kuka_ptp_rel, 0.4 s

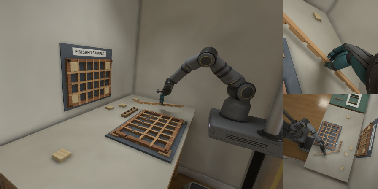R joints -24 47 -40 102 -12 20 73, 529 -144 877, 0 0 -100, 45 -89 0, 7, tips 13 30 104, 20 50 105, 5 49 105. Torso joints 581. Base. Camera 247 910 1236, 39 -88 -27, -90 -43 9

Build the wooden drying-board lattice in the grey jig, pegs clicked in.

PTP_REL {A1 -7.06, A2 -3.37, A3 1.48, A4 4.54, A5 -3.81, A6 -6.10, A7 -4.00}
GRIP(0.0)
